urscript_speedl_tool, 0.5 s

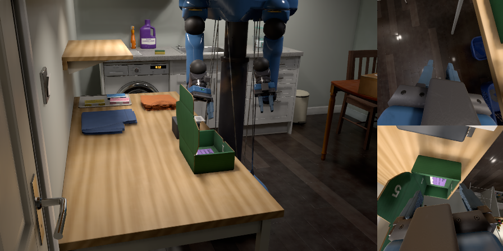R 60 483 1458, 6 80 -59, 85 27 45, 94. L 372 493 1578, 8 82 -57, -99 14 8, 35. Base. Camera 626, 0 34 94, 100 -1 0

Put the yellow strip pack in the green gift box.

speedl(in_tool([0.230, -0.032, -0.159, 0.15, 0.19, -0.71]), a=5) # right
rq_move(1) # right
speedl(in_tool([0.000, 0.000, 0.000, 0.00, 0.00, 0.00]), a=5) # left
rq_move(159) # left
set_base([0.000, 0.000, 0.000])
